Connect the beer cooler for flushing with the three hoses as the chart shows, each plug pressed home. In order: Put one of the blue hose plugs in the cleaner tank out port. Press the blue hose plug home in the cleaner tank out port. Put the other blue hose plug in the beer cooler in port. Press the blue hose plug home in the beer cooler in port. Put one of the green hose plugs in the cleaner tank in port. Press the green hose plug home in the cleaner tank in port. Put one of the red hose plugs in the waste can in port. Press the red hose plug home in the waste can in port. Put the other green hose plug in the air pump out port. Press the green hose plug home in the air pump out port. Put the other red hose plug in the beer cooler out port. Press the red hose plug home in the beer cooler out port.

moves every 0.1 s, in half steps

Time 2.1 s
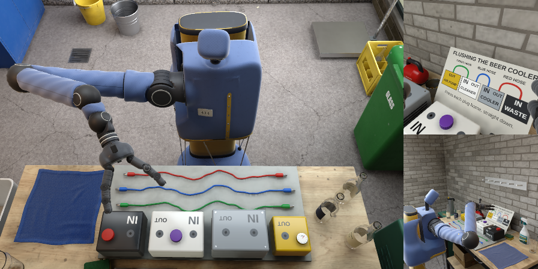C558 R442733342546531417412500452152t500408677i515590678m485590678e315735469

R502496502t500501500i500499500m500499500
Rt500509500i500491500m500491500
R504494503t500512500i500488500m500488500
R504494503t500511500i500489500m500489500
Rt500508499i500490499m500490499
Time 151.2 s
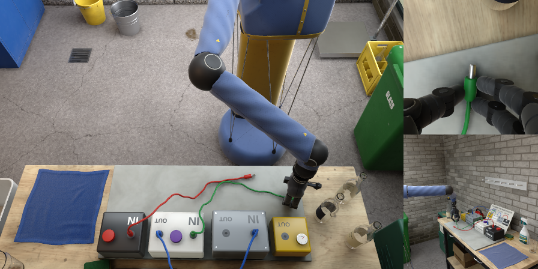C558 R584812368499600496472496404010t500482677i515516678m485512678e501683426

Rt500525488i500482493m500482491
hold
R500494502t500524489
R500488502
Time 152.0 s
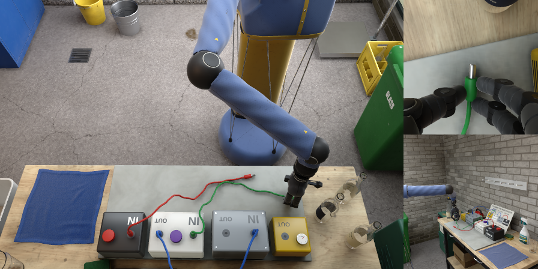C558 R584808368499600495472495404009t500483676i515516678m485512678e500681426

hold
hold
R499488508496488501500t500522490i500483493m500483492
R496476515492474499500t500523489i500482493m500482492
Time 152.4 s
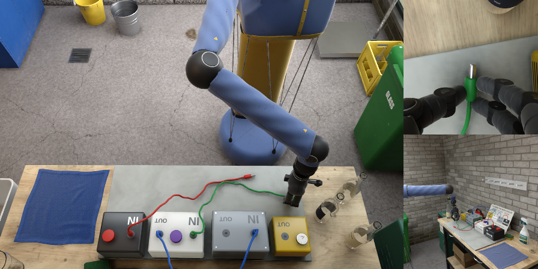C558 R584807369500600493478493403008t500483676i515516678m485512678e499680426

R492470515490470499500
R490472514490470499500t500525488i500481492m500480491
R492476513492470499500m500481491
R488476512492472499500m500480491
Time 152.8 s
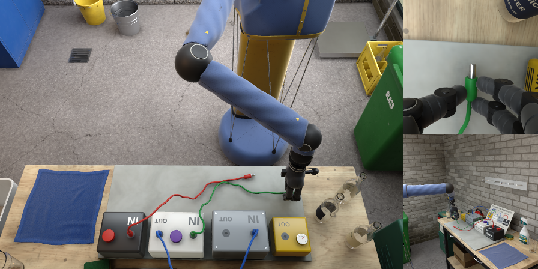C558 R581802371503599486501486401008t500484676i515516678m485512678e491675428

R487474510490472499500m500481491
R485476510490470501500m500480491
R486476512490470501500t500523488i500482492m500481491
R485476508490472501500e471476512
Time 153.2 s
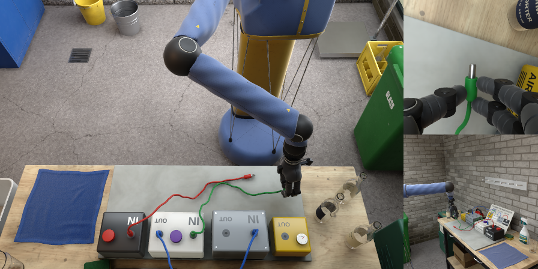C558 R578798372506598480520479404008t500484676i515516678m485512678e483671431

R483476507490472503500t500523489e473476512
R485476508488470504500e468482515
R485474506488470504500
R485478506488472504500
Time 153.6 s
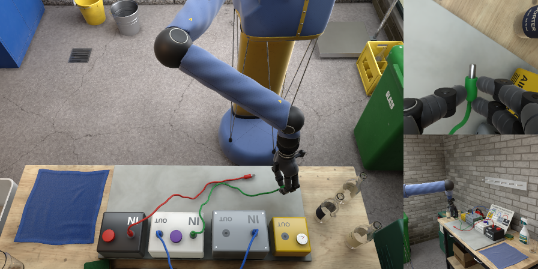C558 R574792373509596473543472415008t500484676i515516678m485512678e476665434

R484474502488472504500
R486476504489472506500
R486476502487472506500
R488476502487472506500e472484516
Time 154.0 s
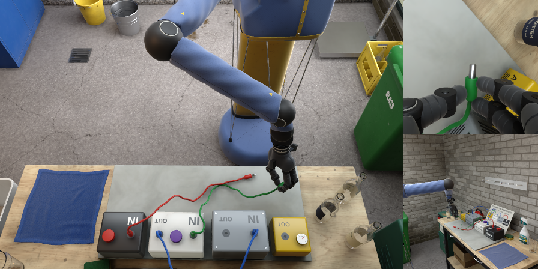C558 R571788373512593466561466429008t500484676i515516678m485512678e469662438

R490474501487474506500e476478516
R492474499487474508500
R494474499487472508500
R497474496487474508500
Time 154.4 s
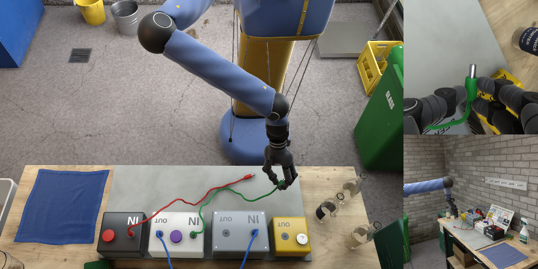C558 R569782372515590460576464447008t500484676i515516678m485512678e465657441

R498484498493484505500
hold
hold
hold
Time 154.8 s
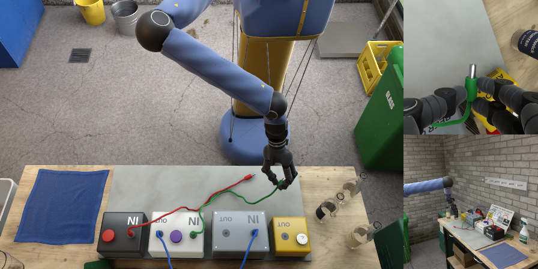C558 R568781372515590459579464451008t500484676i515516678m485512678e463656442

hold
hold
R502472500493494507500
R501448496486488514500
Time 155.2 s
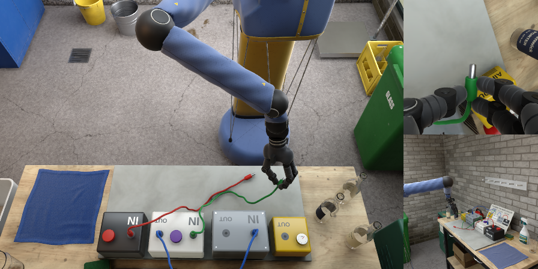C558 R568778371514589456582465455008t500484676i515516678m485512678e463654442

R502440490482486517500t500525488i500481492m500480491e516456500
R504448485485486518500t500523489i500482493m500481492e522458497
R503454477485486518500e525466494
R504458469485488518500m500481491
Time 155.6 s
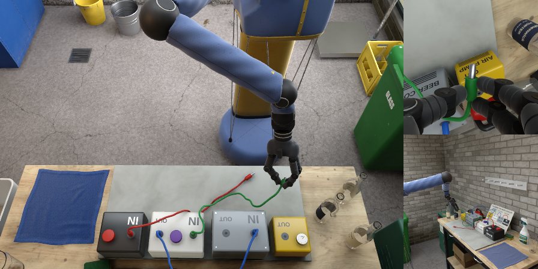C558 R568767367508584447590471468008t500484676i515516678m485512678e468645442

R503464465485488518500
R502468461485488520500
R504474459485488520500
R505478455485488520500e538486486
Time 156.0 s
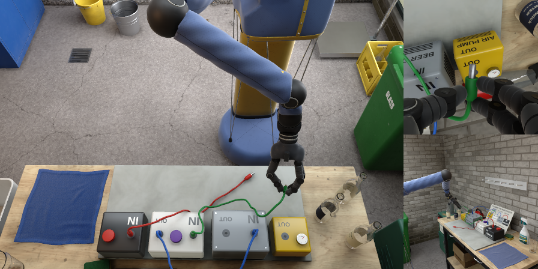C558 R568761358502579439596480478008t500484676i515516678m485512678e475640440

R505486453487488522500e542492484
R505490449487488522500t500525488i500480492m500480491e542496484
R505500449487490522500e544504481
R504504447487490520500t500528486i500478490m500477489e543512479
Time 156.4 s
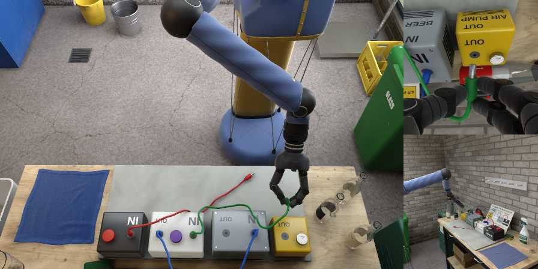C558 R569760345495573431599496489008t500484676i515516678m485512678e484638436

R502514447492494513500t500531483i500475489m500475487e532524481
R504518447t500528486i500478490m500477489e508548485
R502528447498500500500t500530483i500475488m500475487e494570485
R501536449t500532482i500474488m500474486
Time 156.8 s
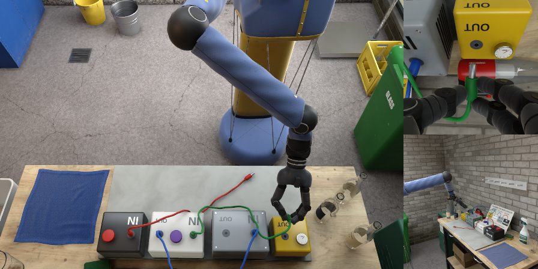C558 R569766333493571430600500490007t500484676i515516678m485512678e488646433

R503544451
R505550455
R505550463
R504546473e519538489
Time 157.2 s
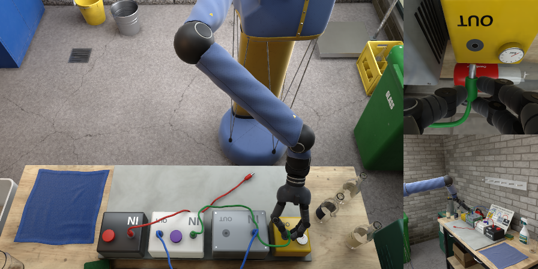C558 R569777323493571430600500490007t500484676i515516678m485512678e492656429

R502536484
R502524490
R501512496t500530484i500476489m500476488
Rt500525487i500480491m500480490
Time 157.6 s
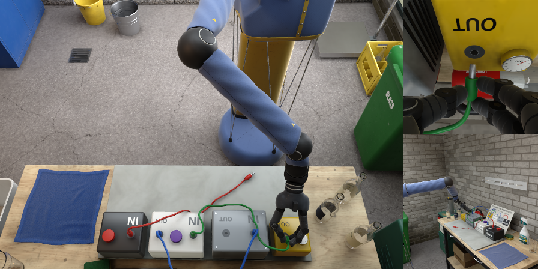C558 R569782320493570429600500490007t500484676i515516678m485512678e494660428

Rt500523489i500482492m500481491
hold
hold
Re484530502
Re472554502
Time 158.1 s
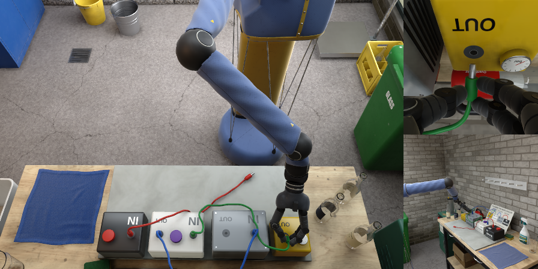C558 R570782320493571429600500491008t500484676i515516678m485512678e493662428

Rt500525488i500480492m500480491e467562507
Rt500523489i500482492m500481491e469566507
Re473564508
Re477566511
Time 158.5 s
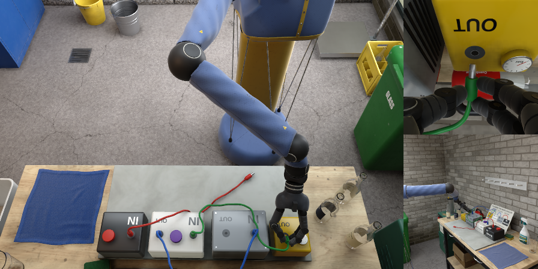C558 R569782320494571430600500491008t500484676i515516678m485512678e486675430

Re475568510
Re477568511
Rt500525488i500480492m500480491e481562511
Rt500523489i500481492m500481491e486564512
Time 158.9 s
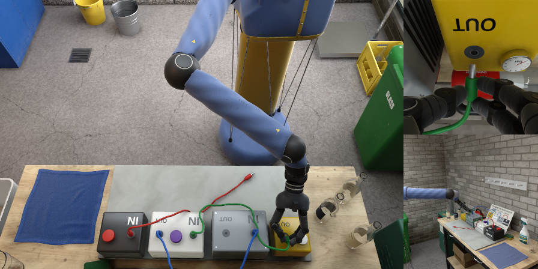C558 R570782320494571430600500491008t500484676i515516678m485512678e481688432

Re488568514
Re490564514
Re492560513
Re494562515
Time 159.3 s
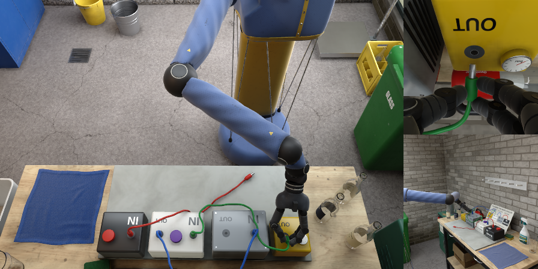C558 R570782320494571430600500491008t500484676i515516678m485512678e478702435

Re496564517
Re497566519
R500498502e501564518
Re503560518
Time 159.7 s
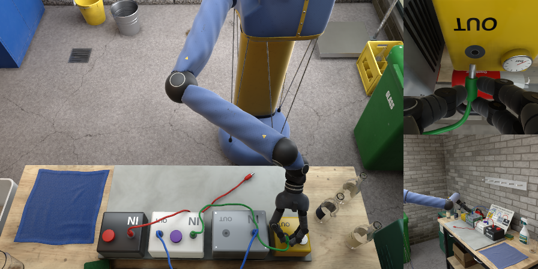C558 R569782320494571430600500491008t500484676i515516678m485512678e478715439

Re505562519
Re507560519
Re509558519
Re511556521
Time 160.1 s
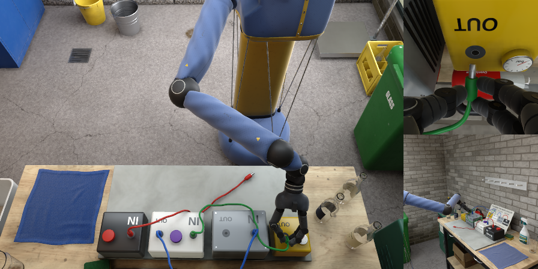C558 R569782320494571430600499491008t500484676i515516678m485512678e479728443

Re513554520
Re513554520
Re515554522
Re517550522
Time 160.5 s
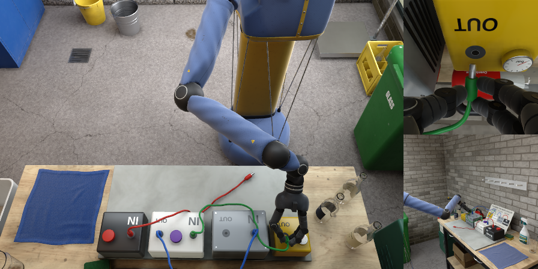C558 R569782320494571430600499491008t500484676i515516678m485512678e483741448

Rt500525488i500480492m500480491e517548522
R501498504t500523489i500481492m500481491e517546522
R503498504e517544522
Re519542519
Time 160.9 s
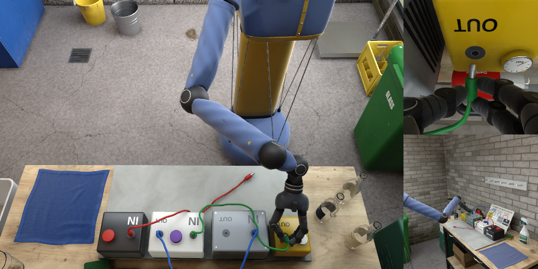C558 R569782320494571430600499491008t500484676i515516678m485512678e488752453

Re519538519
Rt500525488i500480492m500480491e519536519
Rt500523489i500481492m500481491e517532520
Re517532520
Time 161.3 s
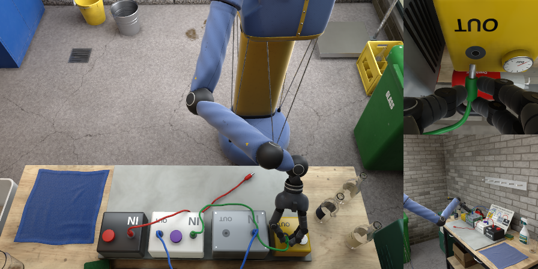C558 R569782320494571430600499491008t500484676i515516678m485512678e493761458

Rt500525488i500480492m500480491e517530518
Rt500523489i500481492m500481491e516526516
Re516524516
R503498504e516524516
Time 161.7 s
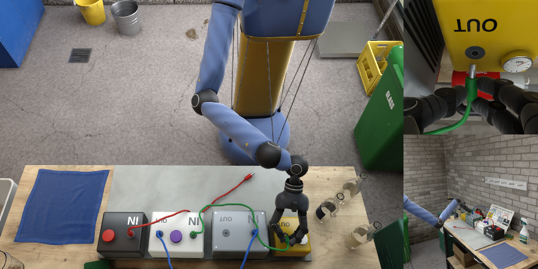C558 R570782320494571430600499491008t500484676i515516678m485512678e498769462

Re514520514
Re516520514
Re516518514
Re516518514
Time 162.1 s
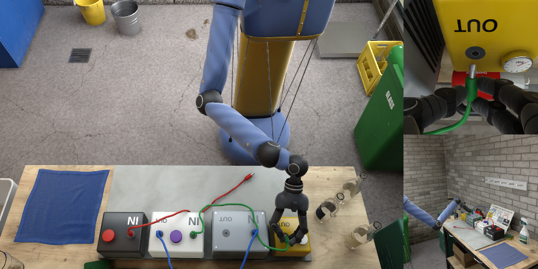C558 R569782320494571430600499491008t500484676i515516678m485512678e503774466

Re516514512
R503496504494500503500e491506509
R503498508480500503500e428480505
R504500514470500502500e380452495
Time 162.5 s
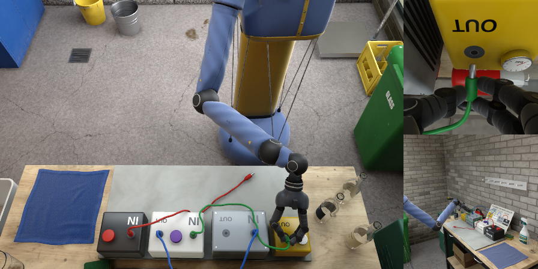C558 R570782320493566425600500491008t500484676i515516678m485512678e499775468

R502500516466500503500t500526487i500479491m500479490e377436490
R502502516466500503500t500529484i500476489m500476488e401434484
R504504516466500503500t500532482i500474488m500474486e422430477
R506504515466498503500t500528485i500477489m500477488e445428470
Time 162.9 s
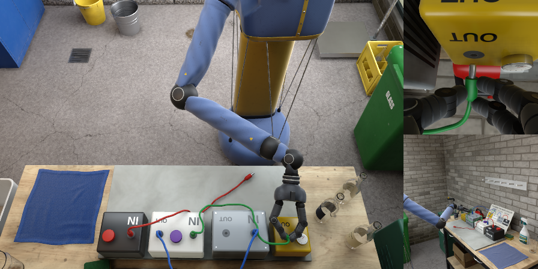C558 R571783324491543410600500490007t500485676i515516678m485512678e476760464

R504504514466498503500t500526487i500479491m500479490e472442472
R502506514466500503500t500529485i500477489m500476488e499468478
R502508516466500503500t500532482i500474488m500474486
R504508516466500503500
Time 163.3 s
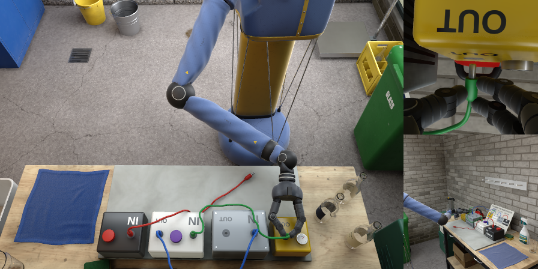C558 R570784326492522403600499491007t500484676i515516678m485512678e474751459

R502508514464502503500
R504508514470502502500
R503510510
R505508503494502501500t500529484i500477489m500476488
